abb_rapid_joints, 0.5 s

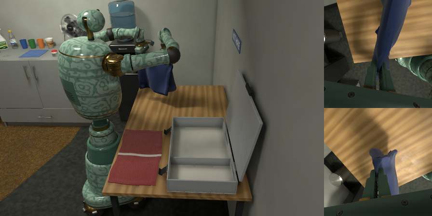R joints 101 40 -86 100 -128 112 -84, 503 -183 330, 15 1 -99, -94 -31 -15, 4. L joints 97 13 -82 99 126 -123 56, 440 4 325, 17 2 -99, -94 -31 -17, 7. Torso joints 389. Base. Camera -675 -1416 997, 57 64 -52, 73 -68 -5
T_ROB_R: MoveAbsJ [101.1,40.2,-86.5,100.4,-127.5,111.6,-84.2], vmax, fine, tool0;
T_ROB_R: g_MoveTo 4.0;
T_ROB_L: MoveAbsJ [97.0,12.8,-81.6,99.4,126.2,-122.6,56.0], vmax, fine, tool0;
T_ROB_L: g_MoveTo 7.2;
Set_torso [389.5];
Set_base [0.0,0.0,0.0];

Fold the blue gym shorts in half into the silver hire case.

T_ROB_R: MoveAbsJ [101.5,39.6,-84.2,110.9,-133.5,115.5,-61.0], vmax, fine, tool0;
T_ROB_R: g_MoveTo 5.7;
T_ROB_L: MoveAbsJ [93.9,19.1,-76.1,104.3,122.4,-126.2,40.3], vmax, fine, tool0;
T_ROB_L: g_MoveTo 4.5;
Set_base [0.0,0.1,0.0];
